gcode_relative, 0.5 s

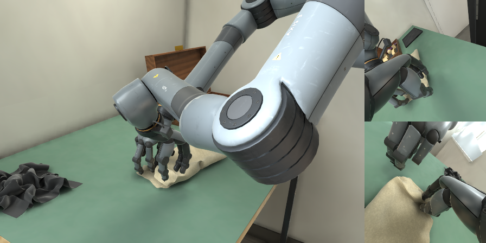R 512 101 800, 0 0 -100, 17 98 0, 19, tips 14 35 123, 24 56 125, 6 84 128, -14 43 56. L 406 166 845, -1 0 -100, 16 99 -1, 36, tips 16 -20 124, 26 -73 124, 6 -73 125, -13 -40 67. Base. Camera 43 745 1224, 48 -81 -34, -85 -52 4

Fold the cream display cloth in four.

T1 G91 G1 X0.0 Y-0.5 Z3.4 A0.8 B0.2 C0.2 S12.7
T1 M100 (middle) 0.0 -1.6 0.2
